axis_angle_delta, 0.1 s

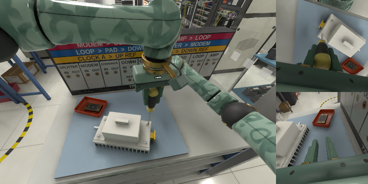R 566 -56 128, -9 88 -46, 100 10 -1, 20. L 396 -84 223, -1 0 -100, -8 100 0, 29. Base. Head -7 44. Camera 161 -11 494, 71 -9 -70, -12 -99 0

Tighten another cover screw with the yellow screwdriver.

right position: 0.0 0.0 0.0
left position: -0.1 0.0 0.0; rotation: 0.02 0.00 1.00 24.9; gripper: 0.0
base: 0.0 0.0 0.0
